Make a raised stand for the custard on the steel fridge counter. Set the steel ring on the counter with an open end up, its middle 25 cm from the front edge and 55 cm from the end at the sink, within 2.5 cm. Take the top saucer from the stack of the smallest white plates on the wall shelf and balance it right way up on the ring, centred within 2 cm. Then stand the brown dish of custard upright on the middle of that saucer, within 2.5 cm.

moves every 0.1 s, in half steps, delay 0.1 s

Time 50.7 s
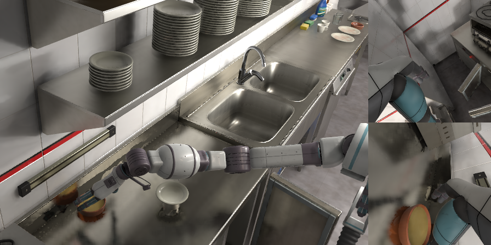C534 R439798547458582539430498428119t521477647i530638648m505639649e581767589 L621642415508599515552483584119t521514652i530370654m506370654e701663469

R475554514
R480542513
R489526508
hold
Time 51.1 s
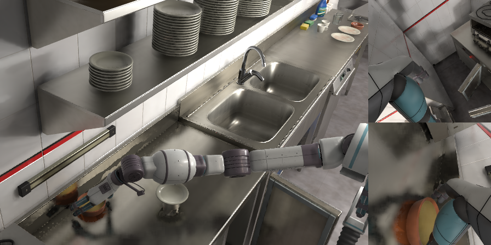C534 R434808550458582539430499428119t521478647i530638648m505639649e581767583 L620643415509599515552483584119t521514652i530370654m506370654e700663469

hold
hold
hold
hold
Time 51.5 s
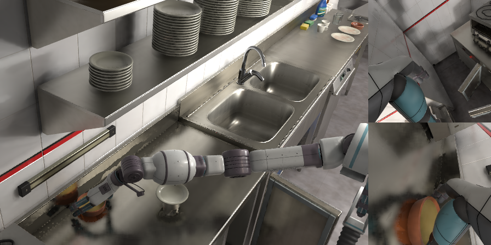C534 R434809550458582539430498428119t521478647i530638648m505639649e581767583 L620643415509599515552483584119t521514652i530370654m506370654e701663469

hold
R497502501
hold
hold
hold
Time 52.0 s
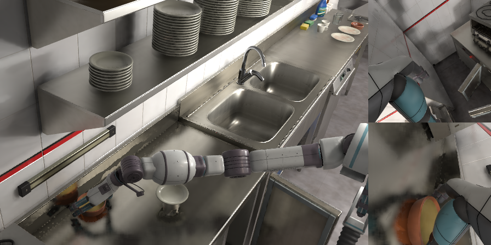C534 R434809551458582539430498428119t521478647i530638648m505639649e581767582 L620643415509599515552483584119t521514652i530370654m506370654e700663469

hold
hold
Re499492511
Re497484519
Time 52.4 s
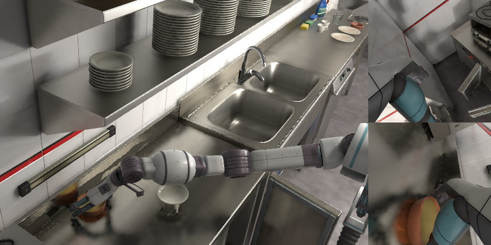C534 R434809550458582539430498428119t521478647i530638648m505639649e581767582 L620643415509599515552483584119t521514652i530370654m506370654e700663469

Re498480521
Re496478518
Re498478517
Re497478514
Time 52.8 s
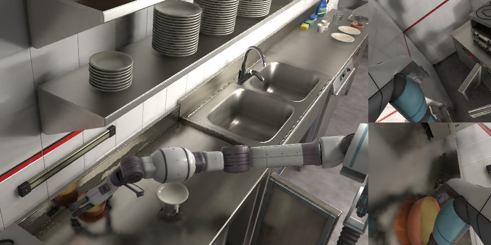C534 R434809550458582539430499428119t521478647i530638648m505639649e580763586 L620643415509599515552483584119t521514652i530370654m506370654e701662469

Re496478512
Re496478512
R499498502e498476513
Re498482508
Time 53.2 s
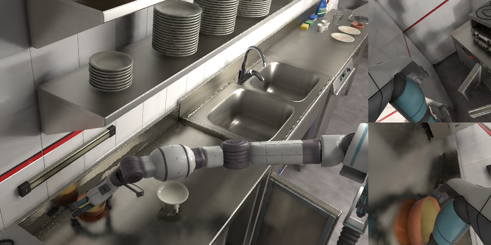C534 R434809550458582539430499428119t521478647i530638648m505639649e579759588 L620643415509599515552483584119t521514652i530370654m506370654e701663469

hold
R500502500
hold
hold
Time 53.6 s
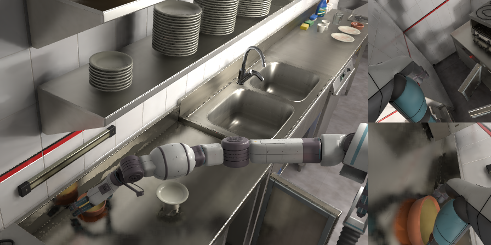C534 R434809551458582539431498428119t521478647i530638648m505639649e579756589 L620643415509599515552483584119t521514652i530370654m506370654e701663469

hold
R499496502t500501501i500498501m500499501
R499494502t500504503i500495503m500495503
Rt500508505i500492505m500492505
Rt500510505i500490505m500490504
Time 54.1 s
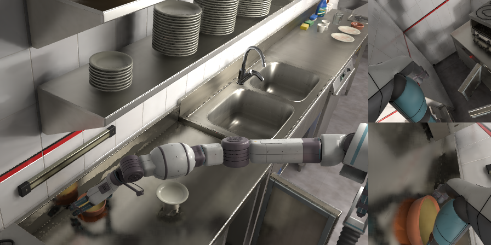C534 R434809551458582539431498428119t521479648i530637650m505637650e579756589 L620643415509599515552483584119t521514652i530370654m506370654e701663469

Rt500511503i500489503m500489502
Rt500511502i500491502m500489501
Rt500503501i499500500m500499500
Rt500512503i499496502m500499501
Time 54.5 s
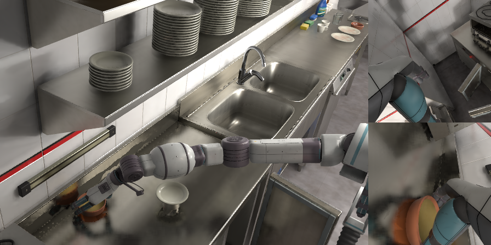C534 R434809551458582539431498428115t521489652i530626654m505624654e579756589 L620643415509599515552483584119t521514652i530370654m506370654e701663469

Rt500522505i499487504m500497501
R500498500t501526504i499482504m500493500
R500494500t501528504i499476505m500491500
R499486502i499478505
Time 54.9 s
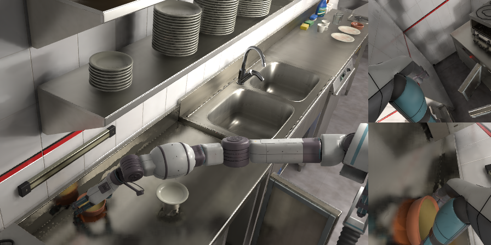C534 R434808551458582539431498428115t520491653i530629654m505622655e579756589 L620643415509599515552483584119t521514652i530370654m506370654e701663469

R500472500
R506460501
R530458503
R555462511t500527504i499479504m501493500
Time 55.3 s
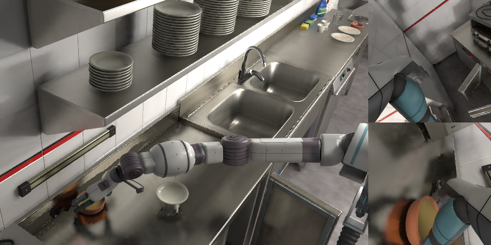C534 R434804551458582539431498428110t521493654i530627655m505620655e579755591 L620643415509599515552483584119t521514652i530370654m506370654e701663469

R573466516500500500500t500519500i500488500m501496499
R579470517i500495499m500496500
R581472513t500473496i501520496m500505500
R555482507t500473497i501518497
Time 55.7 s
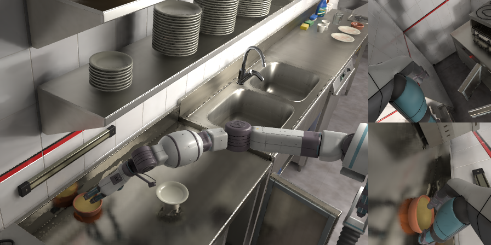C534 R447797553457581539430498428064t522523657i529604658m506612655e583749612 L620643415509599515552483584119t521514652i530370654m506370654e701663469

R523492503t500480497i500510497
Rt500503500i500497501m500499500
R497504501t500497499i500501499m500501499
Rt500499499i500499499
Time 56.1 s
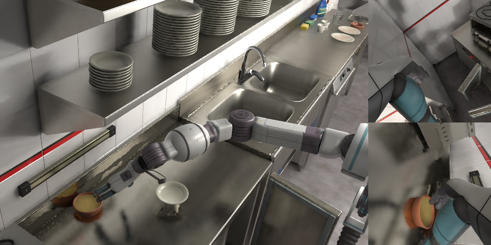C534 R454794554457582539430498428099t522499654i530619655m506617655e585744620 L621643415508599515552483584119t521514652i530370654m506370654e701663469

Rt500504500i500497500m500499500
Rt500499500i500499500m500501501
Rt500498500m500501500
hold
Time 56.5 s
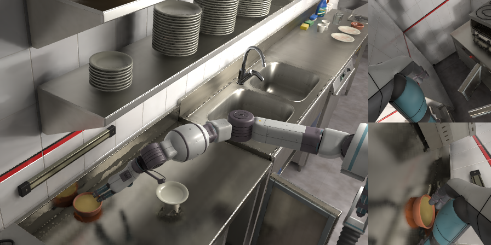C534 R454794554458582539430498428096t522501654i530617655m506617655e585744620 L620643415509599515552483584119t521514652i530370654m506370654e701663469

Rt500497500i500502500m500502500
R491502496t500495500i500506500m500505500
R479502488500498500500t500492499i500508500m500508500
R469504480t500491498i500505500m500510500
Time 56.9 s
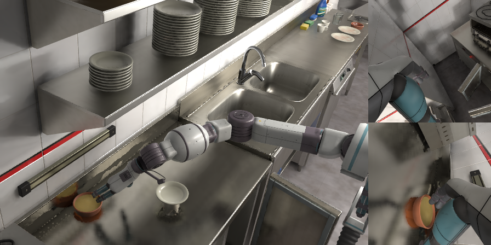C534 R453794554458582539430498428105t521495654i530620655m506620655e585744619 L620643415509599515552483584119t521514652i530370654m506370654e701663469

R466508479500498500500t500490497i500509497m500511498
R466508479t500488495i500511495m500511496
R467506481t500490495i500513494m500510495
R469504482501498503500t500493496i500507496
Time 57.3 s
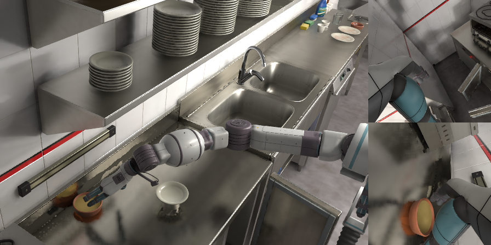C534 R446795550458582538431499427119t522483651i530632652m506633653e582750610 L620643415509599515552483584119t521514652i530370654m506370654e701663469

R469504482501496503500t500497498m500503498
R467504481t501499499
R465506481t500500499
R468518493
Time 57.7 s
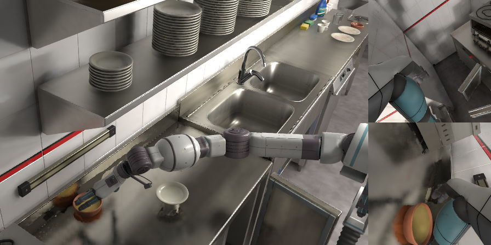C534 R440796546457582537433498426119t522477647i530639649m506640649e580753598 L620643415508599515552483584119t521514652i530370654m506370654e701663469

R471536508t499500500
R474544521
R479544521 L501498503
R480538519
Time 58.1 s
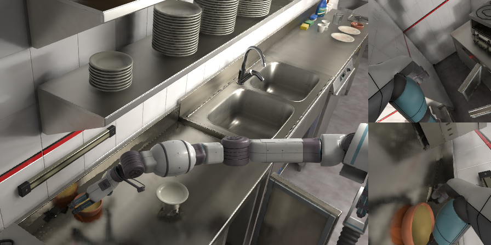C534 R434802547457582537433498426119t521477646i530639648m506640649e578755588 L620643415509599515552483584119t521514652i530370654m506370654e701663469

R482534514
R489520508
hold
R499500502
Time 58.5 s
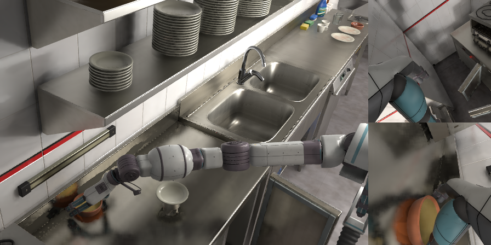C534 R430809550457582537433498426119t521477647i530639648m506640649e578756581 L620643415509599515552483584119t521514652i530370654m506370654e701663469

R499500502500498500500
hold
R500500500
hold
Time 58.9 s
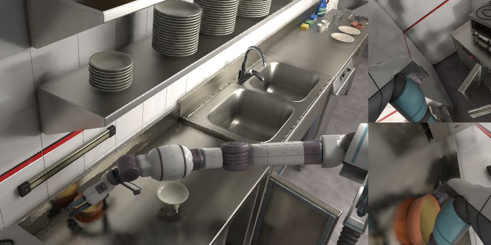C534 R430809550456582537433498426119t521477647i530639648m506640649e578756581 L620642415509599515552483584119t521514652i530370654m506370654e701663469

Ri500499500m500499500
Rt500504503i500495503m500496503
Rt500507505i500492505m500493505
Rt500510505i500490505m500490505
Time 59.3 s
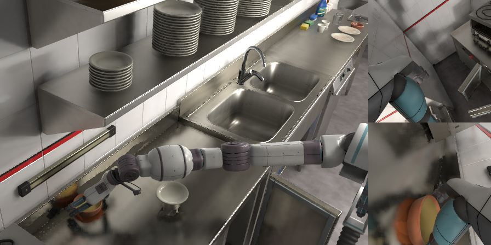C534 R430809550456582537433498425119t521478647i530637649m506638650e578756581 L620643415509599515552483584119t521514652i530370654m506370654e701663469

Rt500511504i500489504m500489503
Rt500511502i500499500m500489501
Rt500499500m500489500
Ri500503499m500489500
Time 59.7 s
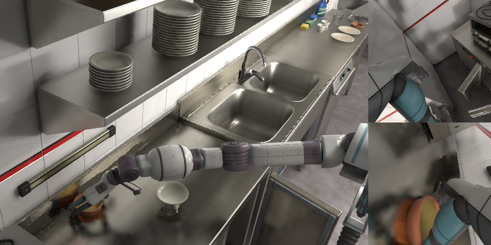C534 R430809550456582537433498426118t521488652i530628654m506625655e578756581 L620643415509599515552483584119t521514652i530370654m506370654e701663469

Rt500501500i500497501m500500501
Rt501517504i499490503m500499501
Rt501528504i499484504m500496500
R500496500t500526504i499485504m500493500
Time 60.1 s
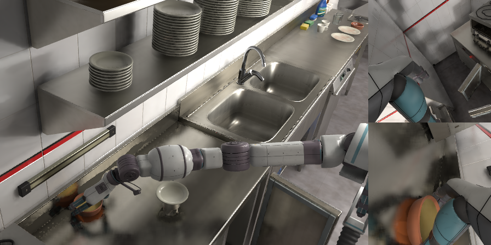C534 R430809550456582537433498425115t522489652i530628654m506621655e578756581 L620643415509599515552483584119t521514652i530370654m506370654e701663469

R502490501t500529504i499479504m500486499
R508484502i499477505m500485499
R516480503i499478504
R530482506i499481504m501488500
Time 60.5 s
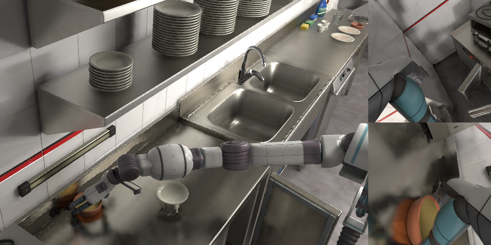C534 R431808550456582537433498426112t522491653i530626654m505620655e578756584 L620643415509599515552483584119t521514652i530370654m506370654e701663469

R543484508
R555490511
R564492511e519474605
R566494510e519464596
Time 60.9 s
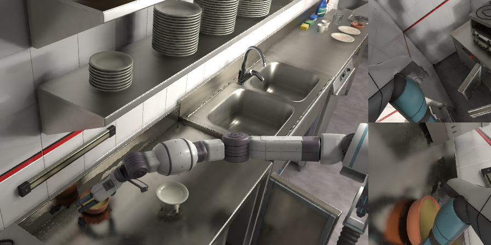C534 R438805552456581538433498426112t522491653i530626654m506620655e581756600 L620643415509599515552483584119t521514652i530370654m506370654e701662469

R564494509e517456582
R546496507
R522498504
hold
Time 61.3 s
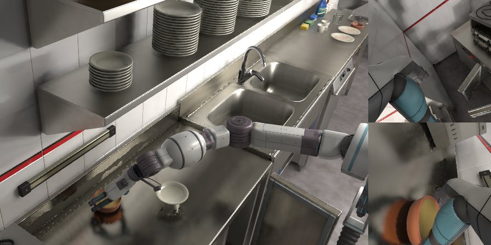C534 R450804554455581537433498425112t522491653i530626654m506620655e584749617 L620643415509599515552483584119t521514652i530370654m506370654e701663469

hold
hold
hold
R502494501t498530504
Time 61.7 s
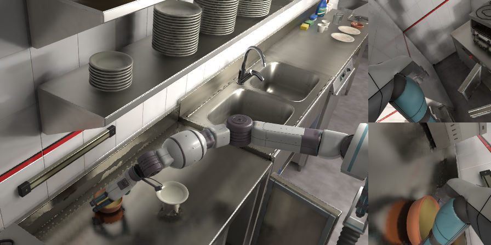C534 R451805554456582537433498425112t522491653i530626654m506620655e585748618 L620643415509599515552483584119t521514652i530370654m506370654e701663469

R502492501
hold
hold
hold
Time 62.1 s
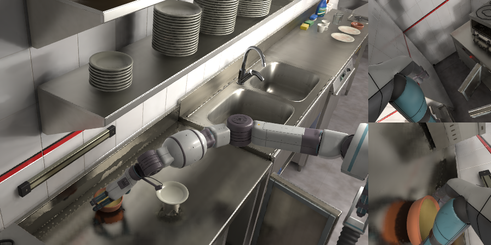C534 R451804554456582537433498425112t521491653i530626654m506620655e585748618 L620643415509599515552483584119t521514652i530370654m506370654e701663469

hold
R525476503
R549456509
R567438513
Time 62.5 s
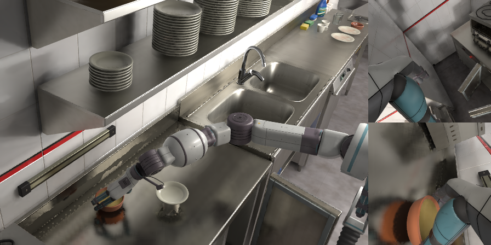C534 R454802554456582537433498426112t521491653i530626654m506620655e585747620 L620643415509598515552483584119t521514652i530370654m506370654e701663469

R573438514
R576438513
R576444513
R582458514
